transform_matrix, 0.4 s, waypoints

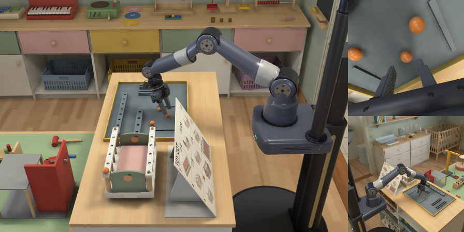R 567 -179 54, -32 14 -94, -41 -91 1, 42. Base. Camera 532 1481 1196, 0 -81 -58, -100 1 -2
matrix: 0.854 -0.412 -0.318 0.567 -0.389 -0.911 0.137 -0.179 -0.346 0.007 -0.938 0.054; gripper: 0.042
base: 0.000 0.000 0.000

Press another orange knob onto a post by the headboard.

matrix: 0.854 -0.412 -0.318 0.567 -0.389 -0.911 0.137 -0.178 -0.346 0.007 -0.938 0.049
